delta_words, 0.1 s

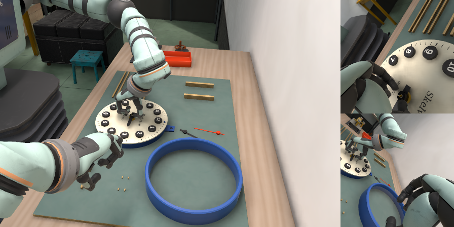R -96 348 301, 18 95 25, 55 -31 78, 17, tips 14 18 90, 14 60 92, 5 37 62. L -103 481 616, 9 99 -7, 91 -11 -40, 11, tips 14 -23 91, 15 -56 92, 5 -37 61. Base. Camera 520, 2 60 80, 100 -3 0

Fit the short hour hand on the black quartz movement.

R close 1t499500500i500501500 L up 1 open 1t500500500i501501500m500500500 B500500500
